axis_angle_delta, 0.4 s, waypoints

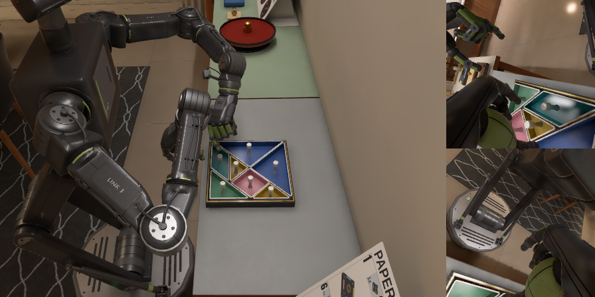R 297 -121 155, 31 13 -94, -92 28 -27, 49, tips 15 3 124, 15 91 125, 6 43 74, -10 40 66, -22 39 59. L 414 -12 113, 26 -20 -95, 67 74 3, 42, tips 15 -8 125, 15 -87 126, 6 -43 72, -10 -40 63, -21 -39 58. Base. Camera 368 -861 912, 3 71 -70, 100 -7 -3

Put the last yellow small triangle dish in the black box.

right position: 0.0 0.1 0.0; rotation: -1.00 -0.10 -0.01 0.1; thumb: 0.0 0.0 0.0; index: 0.0 0.0 0.0; middle: 0.0 0.0 0.0; ring: 0.0 0.0 0.0; little: 0.0 0.0 0.0
left position: -3.5 7.1 2.2; rotation: -0.10 0.02 0.99 16.2; gripper: 4.9; thumb: 0.0 0.6 0.0; index: 0.0 -0.4 0.0; middle: 0.0 0.0 0.1; ring: 0.0 0.0 0.3; little: 0.0 0.0 0.2
base: 0.0 0.0 0.0
